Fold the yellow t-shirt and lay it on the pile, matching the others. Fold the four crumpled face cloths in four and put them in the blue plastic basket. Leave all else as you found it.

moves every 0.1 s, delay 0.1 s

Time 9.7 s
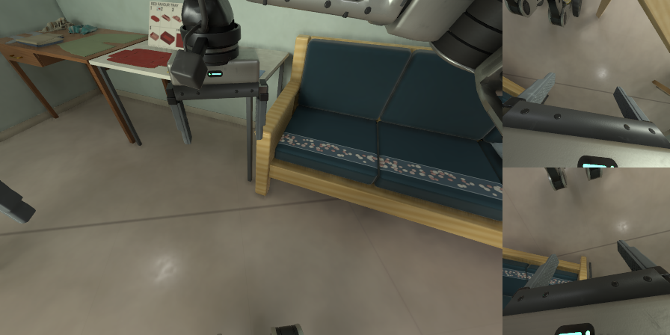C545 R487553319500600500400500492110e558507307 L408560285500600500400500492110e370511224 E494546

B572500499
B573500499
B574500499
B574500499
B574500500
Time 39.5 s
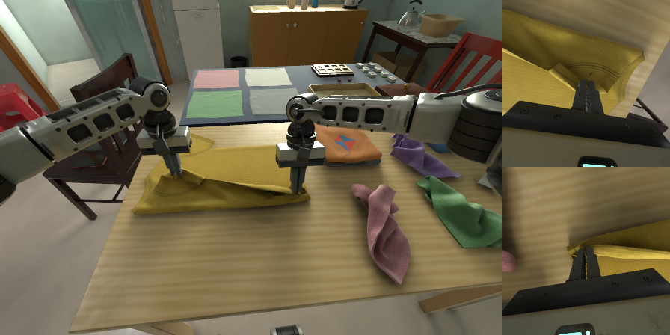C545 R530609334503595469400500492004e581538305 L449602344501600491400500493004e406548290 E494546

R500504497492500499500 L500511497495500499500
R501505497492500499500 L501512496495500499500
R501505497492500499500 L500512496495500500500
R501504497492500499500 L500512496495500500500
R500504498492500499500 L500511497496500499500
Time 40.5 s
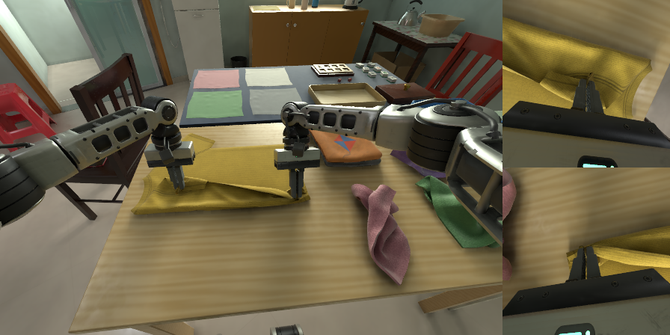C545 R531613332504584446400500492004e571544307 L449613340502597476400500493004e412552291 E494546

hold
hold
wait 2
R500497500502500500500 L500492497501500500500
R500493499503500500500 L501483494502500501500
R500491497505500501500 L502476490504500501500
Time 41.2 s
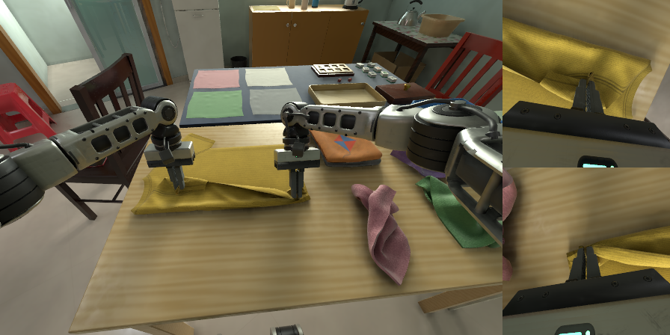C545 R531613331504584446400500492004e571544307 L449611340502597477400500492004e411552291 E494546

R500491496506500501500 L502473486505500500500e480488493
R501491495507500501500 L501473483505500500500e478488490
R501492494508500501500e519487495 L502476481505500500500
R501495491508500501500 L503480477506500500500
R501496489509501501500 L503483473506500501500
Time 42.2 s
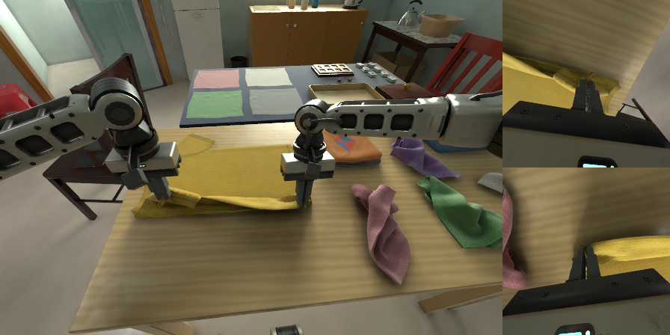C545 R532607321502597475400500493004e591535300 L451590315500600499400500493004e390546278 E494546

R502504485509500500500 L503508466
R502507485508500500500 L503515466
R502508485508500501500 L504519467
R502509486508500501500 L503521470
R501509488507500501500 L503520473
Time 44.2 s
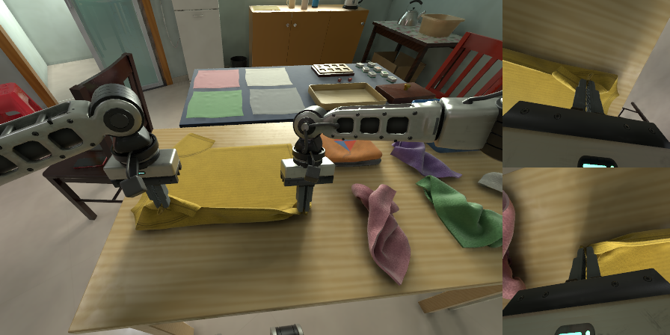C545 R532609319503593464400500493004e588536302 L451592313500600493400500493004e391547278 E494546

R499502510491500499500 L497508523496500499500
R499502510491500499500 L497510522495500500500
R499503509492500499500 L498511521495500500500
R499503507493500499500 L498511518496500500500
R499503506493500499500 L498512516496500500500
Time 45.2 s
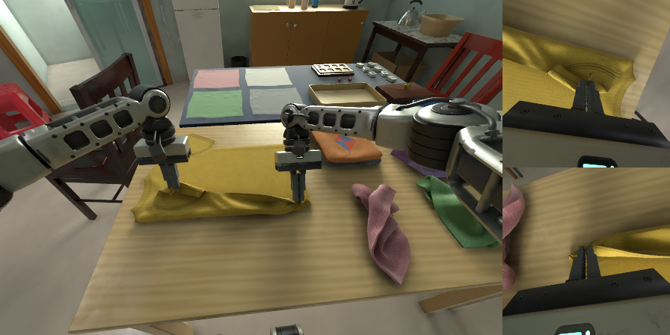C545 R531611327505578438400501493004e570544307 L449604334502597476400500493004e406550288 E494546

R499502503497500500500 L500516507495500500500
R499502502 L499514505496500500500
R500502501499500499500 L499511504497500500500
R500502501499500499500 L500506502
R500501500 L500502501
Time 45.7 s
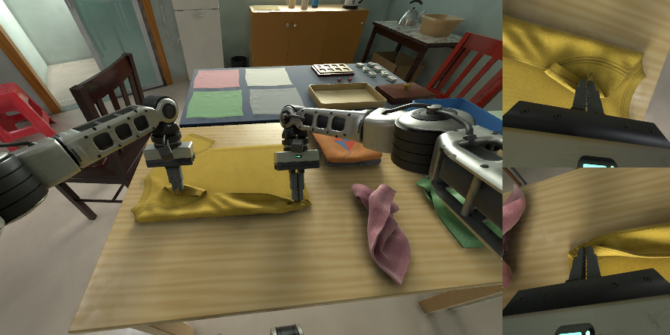C545 R531613328505575434400500493004e565546308 L449611337502595468400500493004e414552292 E494546

hold
hold
hold
R500500501500500500509 L500500501500500500510
R500500502500500500518 L500500502500500500518
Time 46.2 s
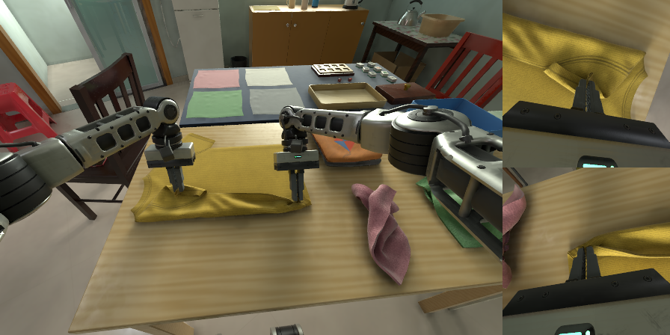C545 R531613328505574433400500493006e564547308 L449612338502595468400500493006e414553292 E494546

R500500503501500500500 L500500503501500500500
R500500505502500501503 L499499505502500500504
R499500507504500501500 L499499507503500500500e500495501
R499500509506500501500 L499498509504500500500
R499498511510500501500 L499497511506500500500
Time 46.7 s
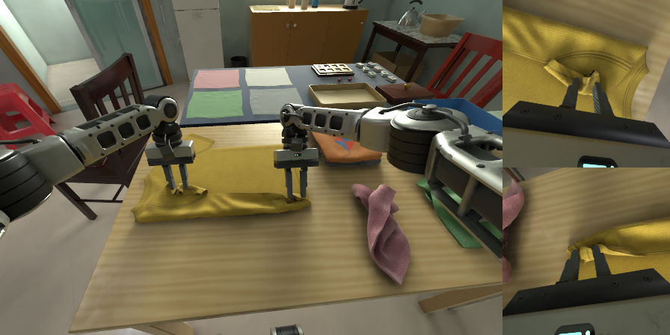C545 R531613331504577437400500493025e564546308 L449612340502596471400500493026e415552292 E494546

R499497513513500501505 L499496513508500501504
R498497515514500501500 L499495515509500501500
R498496517514500501500 L498494516510500501500
R498492520514500501500 L498490518511500501500
R499487522515500501503 L499486519512500501504
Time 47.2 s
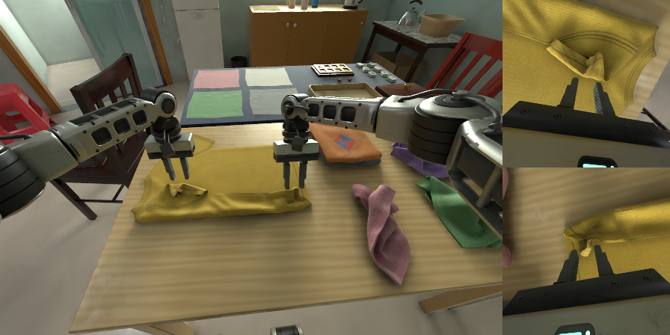C545 R530611339503590457400500493030e570541308 L448609348501599487400500493030e413550292 E494546

R499481526517500502500 L499482521513500501500
R498476529518500502500 L498479522513500501500
R498473529518500502500 L498477522513500501500
R498473527517500501500 L498477520513500501500
R499477523513500501500 L498480516511500501500
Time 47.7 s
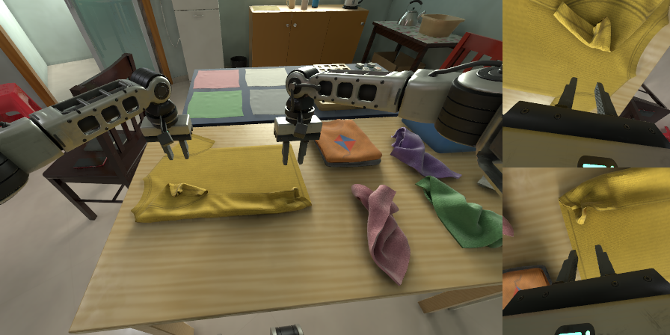C545 R529599354501599488400500493033e575532307 L447598360499599511400500493034e410546292 E494546

R499483517509500501503 L499486512508500501503
R499491509505500500500 L500493507
R500497503502500500500 L500498502
hold
hold
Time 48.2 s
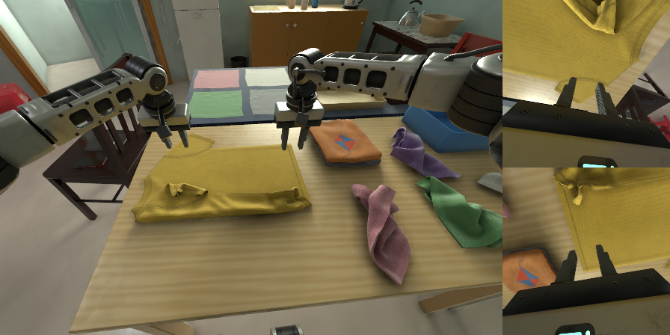C545 R529593360500600500400500493036e577528307 L447593364498598521400500493037e409543292 E494546

hold
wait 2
R500504491500500500495 L500503490498500500494e494499497
R501509482500500500489e513498496 L501507480496500500487e490502494
R502512475 L501510472495500499500e486504491
R502513471500500500494 L501513467493500499494
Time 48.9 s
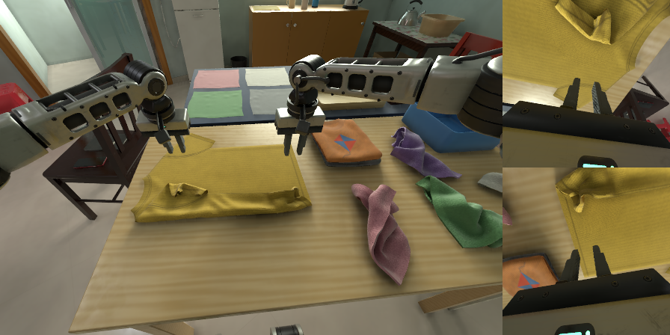C545 R529596355500600500400500493025e579528306 L447595358498599517400500493024e407544291 E494546

R502516469 L501515466493500499500
R502517471500500500496 L501516467493500499496
R502517476 L501515473494500500500
R501516482 L501514480495500500500
R501515489 L500514488496500500500
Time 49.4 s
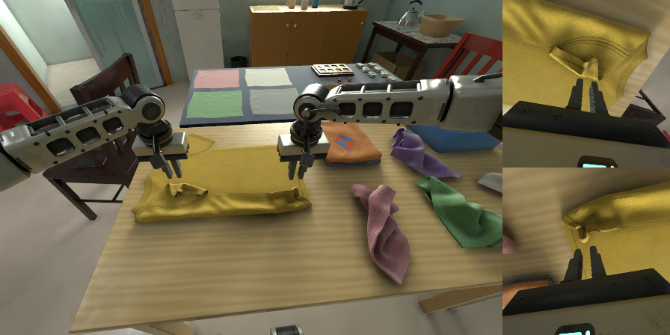C545 R530604340500600500400500493015e588530302 L447603342499600506400500493014e400548285 E494546

R500514494 L500514493497500500500
R500514496 L500514496
R500514497 L500514497499500499500
R500513498 L500513497499500499500
R500511498 L500512498499500500497
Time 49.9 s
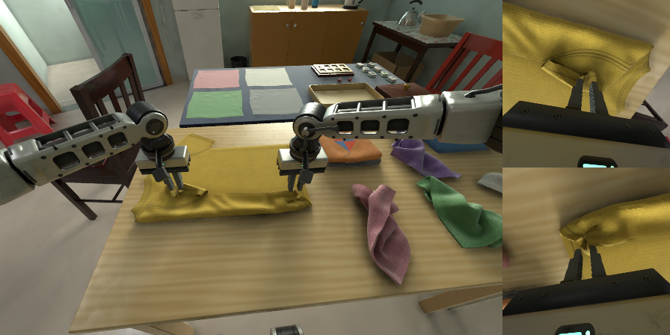C545 R530612337500600500400500493015e588533302 L447611338500600501400500493014e399551284 E494546

R500509499 L500510498499500500500
R500507499500500500497 L500507499
L500504500
hold
R500500500
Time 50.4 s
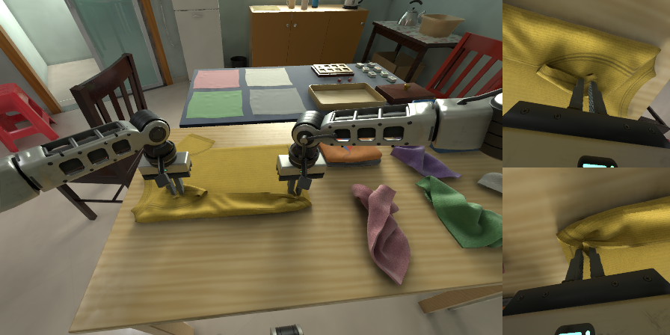C545 R530616336500600500400500493012e588535302 L447615338500600500400500493011e400553283 E494546

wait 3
R500501500 L500502500
R500503500 L500503500
R500504500 L500504500
R500503500 L500504500
L500504500
hold
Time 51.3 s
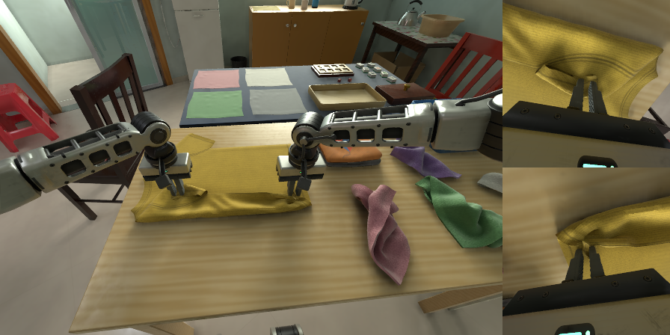C545 R530616337500600500400500493013e588536302 L447616338500600501400500493011e400554284 E494546

hold
hold
R500502496 L500503495
R501502491 L500502491
R501502487 L501502487
R502502485 L501502485
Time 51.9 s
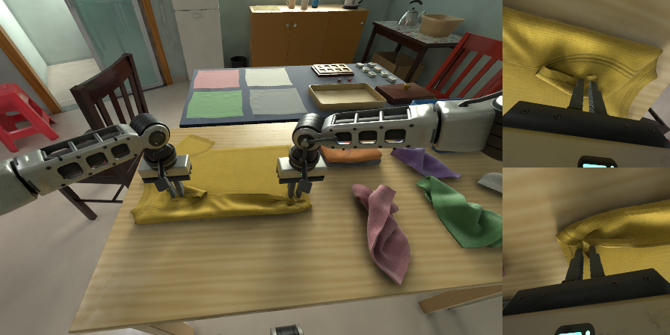C545 R530616334500600500400500493012e589536301 L447616336500600501400500493011e399554283 E494546

R502502487 L501502486
R501502489 L501502488
R501502493
hold
hold
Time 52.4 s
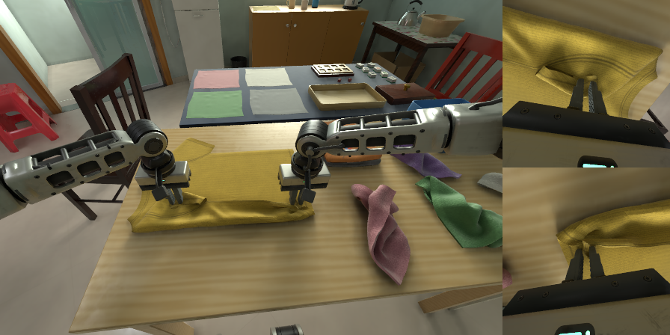C545 R531616329500600500400500493013e591536300 L448616331500600501400500493011e396555280 E494546

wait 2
R501502495 L500502494e498498499
R501502490 L501502489e495497497
R502502485 L501502484
R502502482 L501502481
R502502479e507497496 L501502478
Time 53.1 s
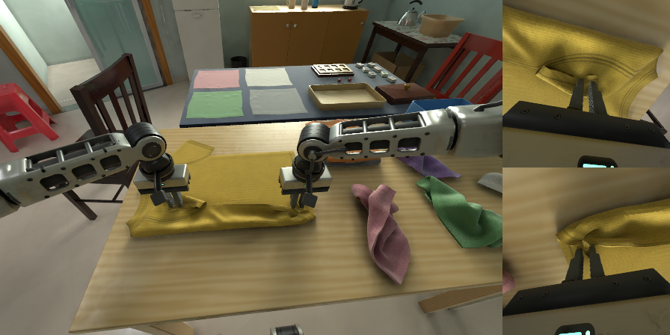C545 R531616326500600500400500493012e593535299 L448615327500600501400500493011e394554279 E494546

R502502476 L502502476
R503502474 L502502474
R503502473 L503502473
R503502472 L502502472
R503502473 L502502472
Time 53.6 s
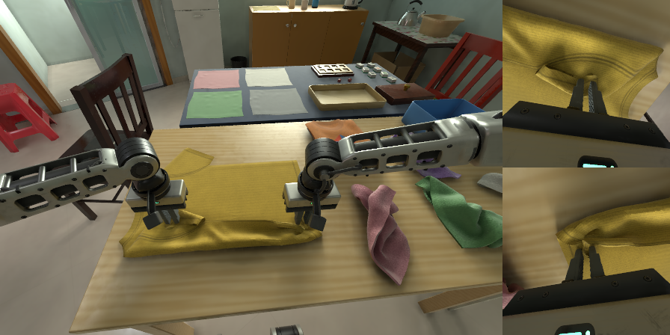C545 R532617313500600501400500493012e597535297 L449616315500600501400500493011e390555273 E494546

R503502474 L502502474
R503502475 L502502475
R502501478 L502502477
R502502481 L502502480
R502502485 L501502485
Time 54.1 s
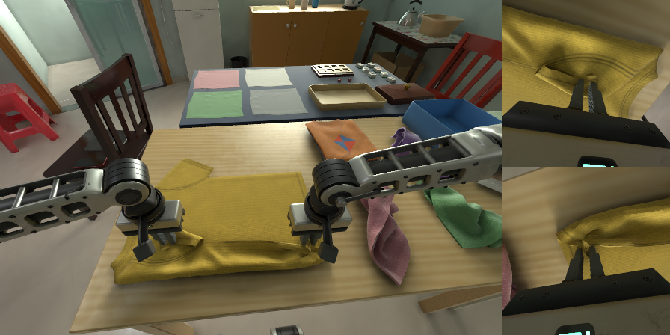C545 R533616301500600501400500493012e600536294 L450616302500600501400500493011e386555268 E494546

R501501489 L501502489
R501502493 L500502493
hold
hold
hold
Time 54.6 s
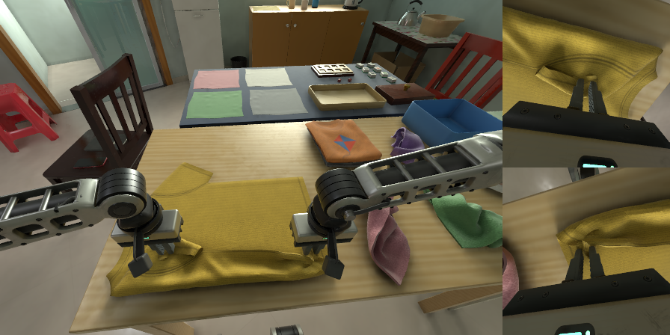C545 R533617296500600500400500493013e601537293 L450616297500600501400500493011e385556266 E494546

R500493501500503500503 L500492501499503500503
R500484503500506500500 L499482504499506500505
R500480506500508500500e504487499 L499478508500509500500
R500481507500510500500e503488499 L499480510500510500500
R500487509500512500500e500492500 L499487512500511500500
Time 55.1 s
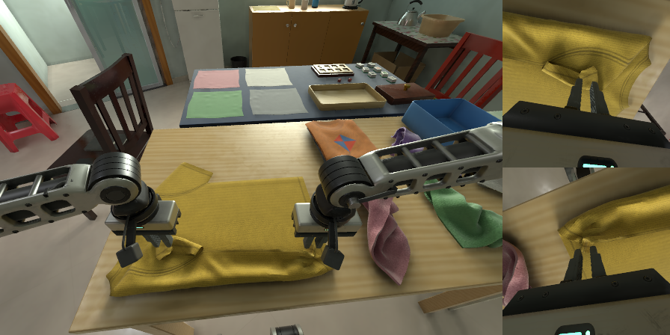C545 R533610297500600500400500502016e602534293 L450609299500600500400500503016e384553268 E494546

R501494510499512500503 L499494515500512500503e503493508
R501497513500513500500 L499498517500513500500
R501498516500515500500 L499499520500515500500
R500499518500516500500 L498500522500516500500
R501499519500517500503 L497500524500517500504
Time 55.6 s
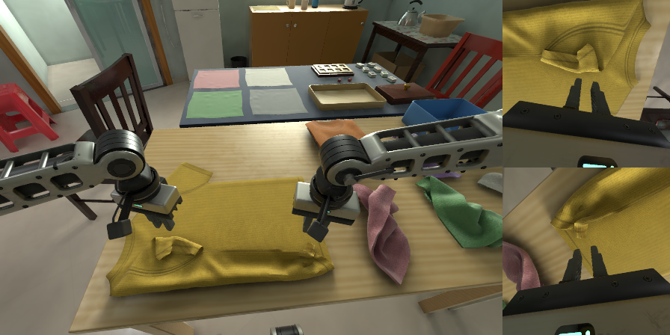C545 R534607304500600500404500528019e602531293 L449606308500600500404500528019e386550272 E494546

R501498520500517500500 L498499525500518500500
R501498521500517500500 L498499526500518500500
R501499522500518500500 L497500526501518500500
R501499522500518500500 L497500527501518500503
R502499522501518500500 L498499527500518500500
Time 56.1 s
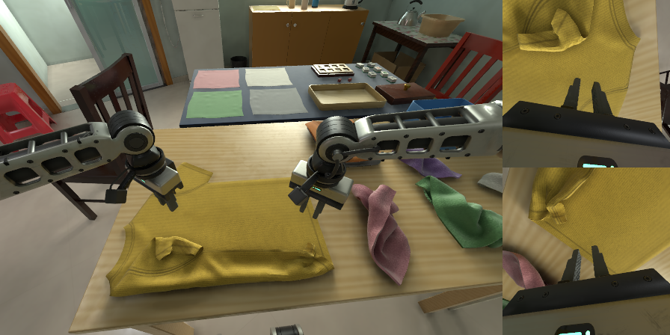C545 R534606316500600499418500558022e600531294 L448605322500600500418500558026e391548277 E494546

R502500523501518500504 L498499527500518500500
R501500523500518500500 L497500527501518500500
R501499523500518500503 L497500528501518500500
R502499523500517500500 L497500528501518501500
R502500522500517500500 L498500528501517501503
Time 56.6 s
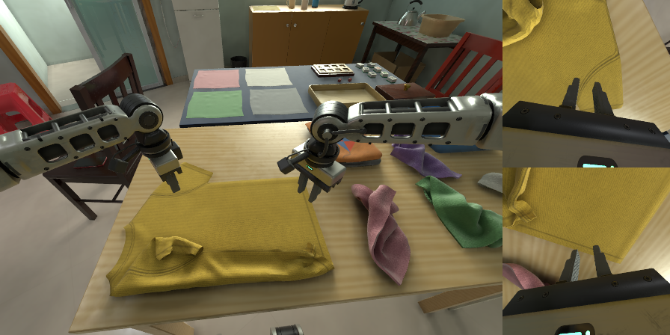C545 R535605328500600500443500582026e598532296 L447605337500600500442501582026e397547284 E494546

R501500521500517500500 L498500527500517500500
R501499521501516500500 L497500526500516500500
R501499519501514500500 L497499524500514500500e515494510
R501500517500513500500 L498499522501513500500e515495510
R500501514500511500500 L498500519501512500500e514496509
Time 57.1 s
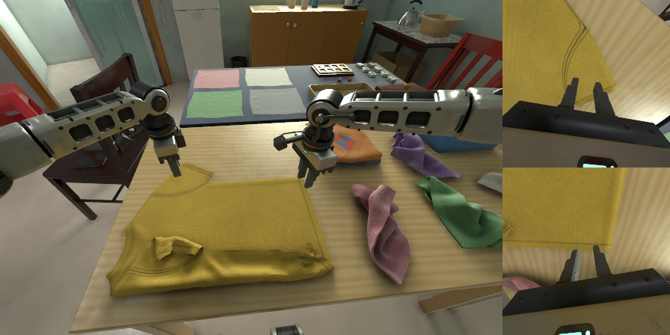C545 R536605339500600500469500595026e594533299 L446605351500600499469501595029e407545290 E494546

R500502512500510500500 L499502517500510500500
R500504511500509500500 L499504516500509500500
R500507510501508500500 L499507515501508500500
R500510508501507500500 L498511513501507500500
R501513507500506500500 L499513511500506500500
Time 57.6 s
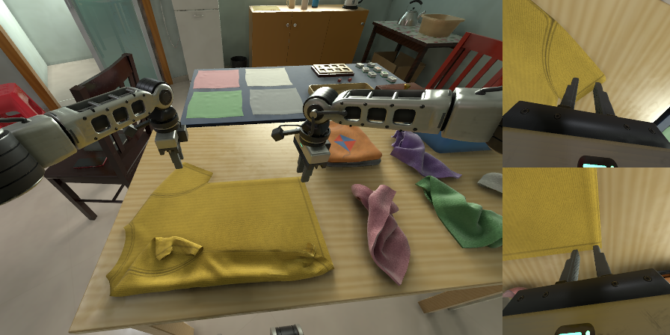C545 R536608345500600500487500599026e590534301 L445607360500600500486500599029e415545295 E494546

R501514505500504500500 L500514508500505500500
R500514503500503500500 L500514506500503500500
R500513501e497503501 L499513503
R500512501 L500512501
R500510501 L500510500
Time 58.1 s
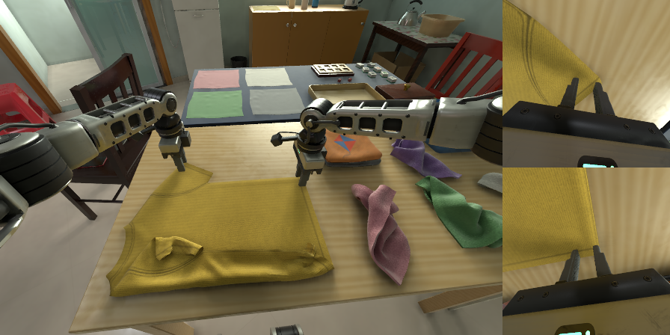C545 R537615347500600500493500600026e588537302 L445615364500600499492501600029e422547296 E494546

R500508500 L500508500
L500505500
R500503500
hold
hold
R500503499500500500496 L500503499500501500495
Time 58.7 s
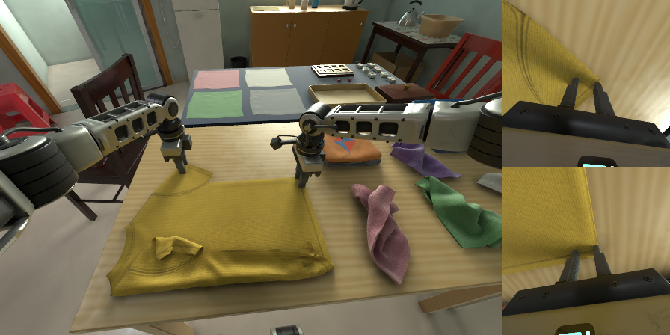C545 R537617348500600500493500600026e587539302 L445617364500600500492500600029e424549297 E494546

R500502498500500500490 L500502497500501500490
R500502497 L500502496500500500491
R501502497500500500494 L500502496499499500491
R501502496 L500502497
R501503496499500500495 L500502497500500500495
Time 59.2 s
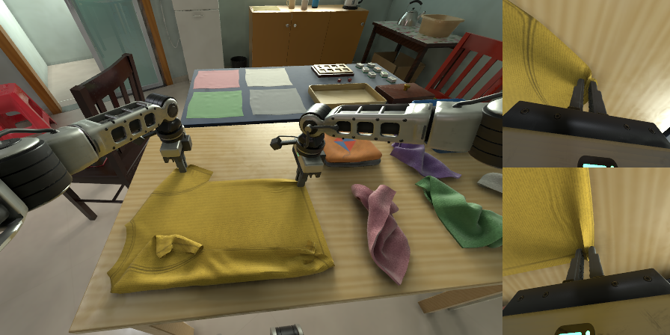C545 R537617347500600500493500600011e588538302 L445617363500600500493500600010e422549296 E494546

R501503495499500500495 L500502495500500500495
R501503494 L500502494
L500502495
hold
R500503498499500500490
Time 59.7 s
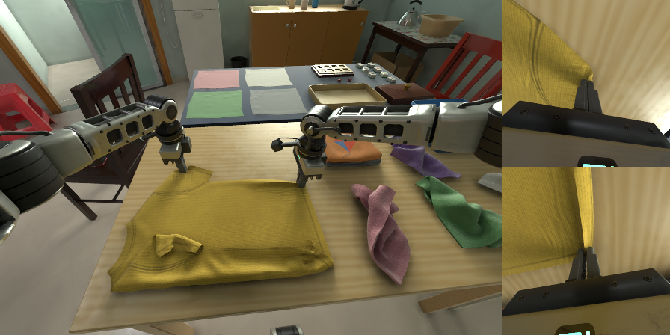C545 R537617345500600500493500600005e589538301 L446617361500600501493499600000e419549295 E494546

hold
hold
L499496499
L499490499499500501514
L500490500
L502494499500500500530
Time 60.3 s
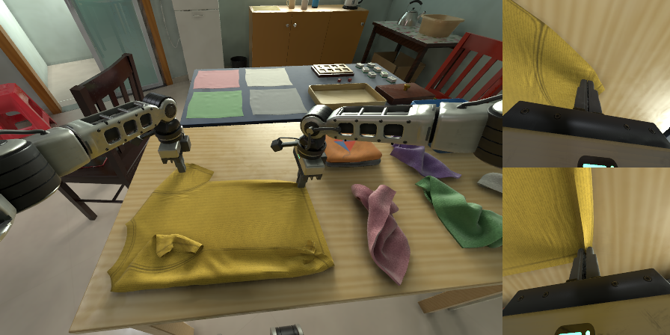C545 R537617345500600500493500600004e589538301 L445614361500600500493500600013e418548295 E494546

L502497498
L501497498500500500510
L501498498
L501500498
L501502498
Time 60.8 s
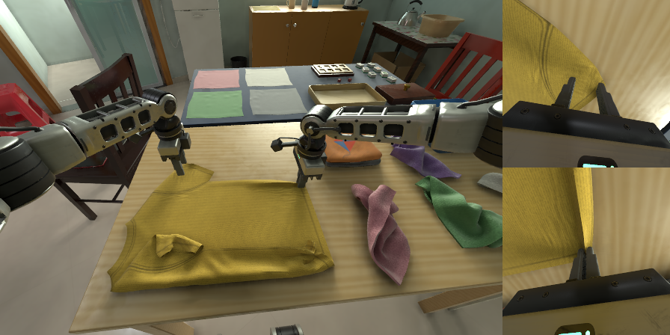C545 R537617345500600500493500600004e589538301 L446613360500600500493500600040e417548295 E494546

L501505499
L501508499
L502510499
L501509499
L500507500
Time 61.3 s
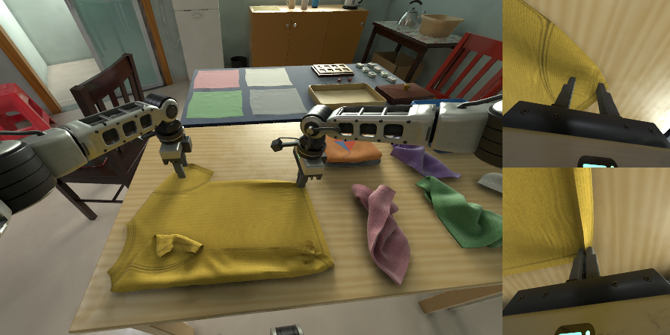C545 R537617345500600500493500600004e589538301 L447616359500600500493500600040e417549294 E494546

L500504500
L500503500
hold
hold
L500503499500500500492
L500502498500500500490
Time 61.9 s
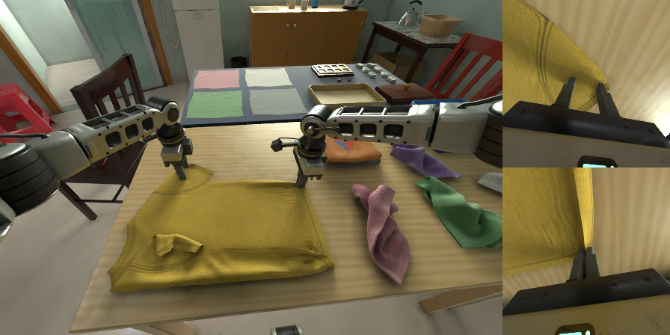C545 R537617345500600500493500600004e589538301 L447617359500600500493500600040e417550294 E494546

L500502497500500500495
L500502497499500500490
L500502497
L500502497500500500497
L500502496
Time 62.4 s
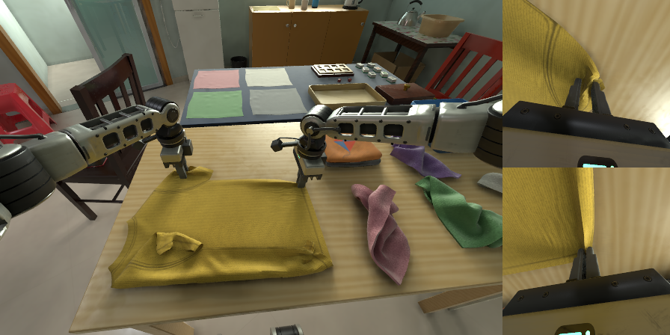C545 R537617345500600500493500600004e589538301 L447617358500600500493500600017e416550294 E494546

L500502496500500500493
L500502496
L500502496499500500495
L500502495499500500495
L501502494e495498498
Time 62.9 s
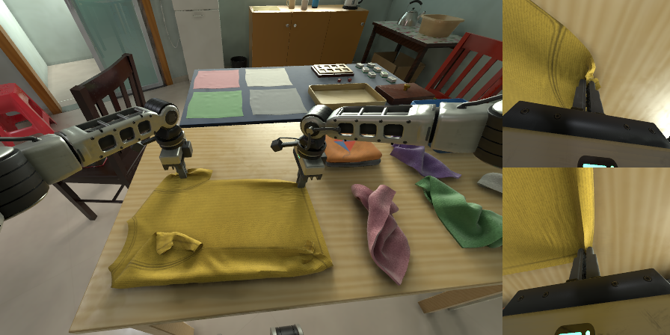C545 R537617345500600500493500600004e589538301 L447617356500600500493500600004e414550293 E494546

hold
L500502498
hold
hold
R501499499502500500500 L500495498502500500500
R500495499504500500500 L500488497504500500500
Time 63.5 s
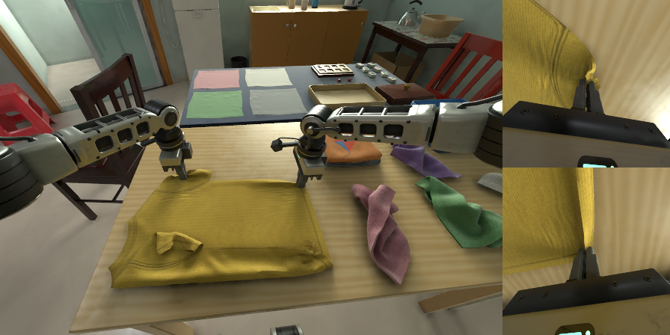C545 R537617345500600500493500600004e589538301 L447617354500600500493499600004e413550292 E494546

R500493498505500500500 L500484497505500500500
R500493498505500501500 L500485495505499500500
R501494497505500501500 L501486493504499501500
R500494496505500500500 L501486492504500501500
R500495495505500500500 L501487490505500500500
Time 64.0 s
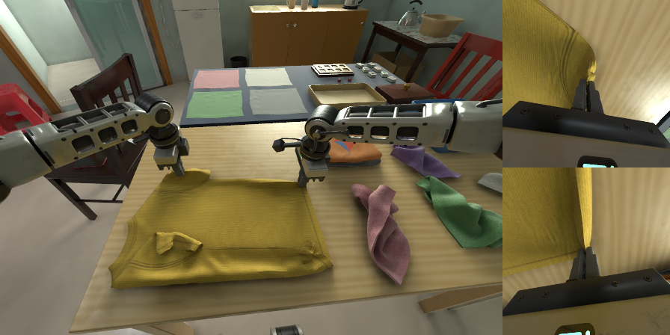C545 R537614344499600510493490599004e593536299 L447609351499600509493491599004e405547289 E494546

R500495495504499501500 L500488488505500500500
R501495494504500501500 L501489487505500500500
R501495494505500500500 L501490486505500500500
R500496493505500500500 L501491484504500500500
R500497493505500500500 L501492483504500501500
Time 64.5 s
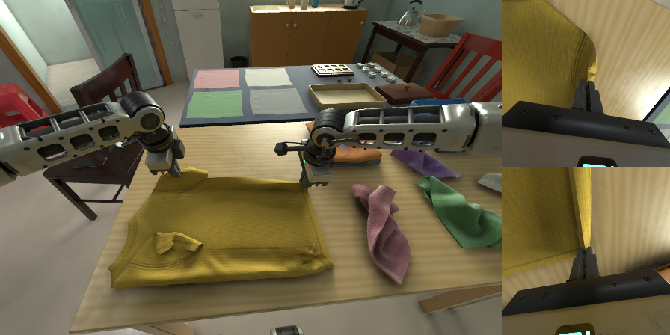C545 R537611341499598518493482598004e597535296 L448603344499598519493481598004e397545284 E494546

R501498492505500500500 L502493482505500501500e488494491
R501498492505500501500 L502495481505500500500
R500498491505500501500 L501496481504500500500
R500499491505500500500 L501497481504500501500
R501500491505500500500 L501498480505500501500
